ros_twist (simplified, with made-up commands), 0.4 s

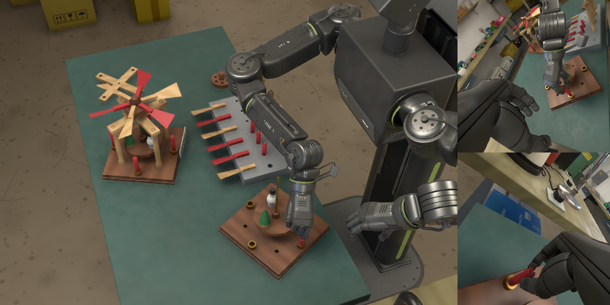R 362 223 83, 1 0 -100, 39 92 0, 5, tips 14 28 105, 13 53 106, 6 38 52, -8 36 47, -18 35 43. L 295 372 264, 0 0 -100, -71 70 -1, 36, tips 12 -15 104, 18 -63 105, 3 -64 105, -10 -64 102, -23 -66 92. Base. Camera 764 866 1233, -21 -62 -75, -94 33 -1

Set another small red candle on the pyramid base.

right_twist: {linear: {x: -0.073, y: -0.099, z: 0.125}, angular: {x: 0.00, y: 0.00, z: 0.39}}
right_gripper: {position: 0.016}
right_thumb: {thumb_x: -0.003, thumb_y: -0.019, thumb_z: 0.000}
right_index: {index_x: 0.002, index_y: 0.013, index_z: 0.000}
right_middle: {middle_x: 0.000, middle_y: -0.003, middle_z: 0.011}
right_ring: {ring_x: 0.000, ring_y: -0.007, ring_z: 0.011}
right_little: {little_x: -0.001, little_y: -0.005, little_z: 0.010}
left_twist: {linear: {x: 0.000, y: 0.000, z: 0.000}, angular: {x: 0.00, y: 0.00, z: 0.00}}
left_gripper: {position: 0.036}
left_thumb: {thumb_x: 0.000, thumb_y: 0.000, thumb_z: 0.000}
left_index: {index_x: 0.000, index_y: 0.000, index_z: 0.000}
left_middle: {middle_x: 0.000, middle_y: 0.000, middle_z: 0.000}
left_ring: {ring_x: 0.000, ring_y: 0.000, ring_z: 0.000}
left_little: {little_x: 0.000, little_y: 0.000, little_z: 0.000}
cmd_vel: {linear: {x: 0.000, y: 0.000}, angular: {z: 0.000}}
